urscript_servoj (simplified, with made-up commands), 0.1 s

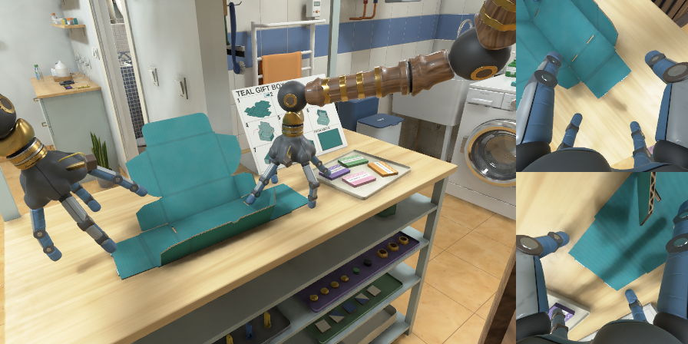R joints 57 43 -102 86 42 -78 41, 610 -237 877, 1 0 -100, 100 -3 1, 157, tips 0 -89 178, 146 0 158, 0 88 179, -143 0 160. L joints 64 63 -109 87 85 -61 21, 635 283 977, -1 -41 -91, -100 3 -1, 165, tips 0 107 177, 105 0 183, 0 -78 185, -108 0 180. Torso joints 624. Base. Camera -68 329 1377, 75 -49 -44, -57 -82 -4
right: servoj([0.9935, 0.7534, -1.7830, 1.5062, 0.7398, -1.3692, 0.7190])
right: rq_move(50)
right: set_thumb([0.000, -0.089, 0.178])
right: set_index([0.146, 0.000, 0.158])
right: set_middle([0.000, 0.088, 0.179])
right: set_ring([-0.143, 0.000, 0.160])
left: servoj([1.1156, 1.0934, -1.9039, 1.5230, 1.4920, -1.0566, 0.3734])
left: rq_move(39)
left: set_thumb([0.000, 0.107, 0.177])
left: set_index([0.105, 0.000, 0.183])
left: set_middle([0.000, -0.078, 0.185])
left: set_ring([-0.108, 0.000, 0.180])
set_torso([0.624])
set_base([0.000, 0.000, 0.0000])

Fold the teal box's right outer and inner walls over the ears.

right: servoj([0.9853, 0.7524, -1.7795, 1.4927, 0.7470, -1.3697, 0.7130])
right: rq_move(45)
right: set_thumb([0.000, -0.090, 0.179])
right: set_middle([0.000, 0.091, 0.179])
right: set_ring([-0.147, 0.000, 0.157])
left: rq_move(0)
left: set_thumb([0.000, 0.128, 0.167])
left: set_index([0.090, 0.000, 0.187])
left: set_middle([0.000, -0.092, 0.183])
left: set_ring([-0.094, 0.000, 0.184])
set_base([0.000, 0.000, -0.0002])
